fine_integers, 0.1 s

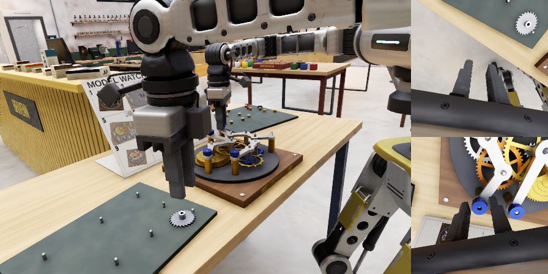R 464 -203 98, 0 0 -100, 31 95 0, 30. L 548 265 167, 0 0 -100, -40 -92 0, 22. Base. Camera 506 600 363, 1 -93 -36, -100 1 -7
46375,-20315,9813,-4859,-31025,61,3006,54818,26536,16687,30741,-6432,-21,2220,0,0,0

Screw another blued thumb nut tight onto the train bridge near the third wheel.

46373,-20315,9813,2792,-31289,64,3005,54819,26536,16685,30749,-6429,-42,2220,1,1,4
